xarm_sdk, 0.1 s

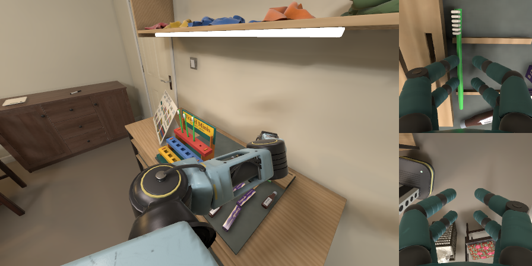R 364 -527 316, 1 -2 -100, 28 -96 2, 24, tips 19 -20 131, 19 20 131, -19 20 131, -19 -20 131. L 550 470 39, 0 1 -100, -94 -35 0, 16, tips 19 16 131, 19 -16 131, -19 -17 131, -19 16 131. Base. Head 70 34. Camera 83 82 647, 28 78 -56, 94 -34 0
right.set_servo_cartesian([364.5, -527.5, 315.6, 178.9, -0.4, 16.0])
right.set_gripper_position(182)
right.move_thumb(18.7, -20.0, 130.7)
right.move_index(18.6, 20.1, 131.2)
right.move_middle(-18.6, 19.9, 130.9)
right.move_ring(-18.6, -20.3, 130.6)
left.set_servo_cartesian([549.9, 469.8, 39.3, -179.8, 0.2, -69.6])
left.set_gripper_position(122)
left.move_thumb(18.5, 16.4, 130.9)
left.move_index(18.6, -15.9, 131.0)
left.move_middle(-18.6, -16.7, 131.1)
left.move_ring(-18.6, 16.2, 130.8)
base.move(0.0, 0.0, 0.0)
head.move(70.2, 34.1)

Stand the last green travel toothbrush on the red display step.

right.set_servo_cartesian([364.8, -527.2, 315.6, 178.9, -0.4, 16.0])
right.set_gripper_position(184)
right.move_index(18.6, 20.2, 131.1)
right.move_ring(-18.6, -20.9, 130.6)
left.set_servo_cartesian([550.4, 471.1, 38.1, -179.9, 0.3, -69.6])
left.set_gripper_position(123)
left.move_thumb(18.5, 16.6, 131.0)
left.move_index(18.6, -16.3, 130.7)
left.move_middle(-18.6, -16.6, 131.0)
left.move_ring(-18.6, 16.6, 130.9)
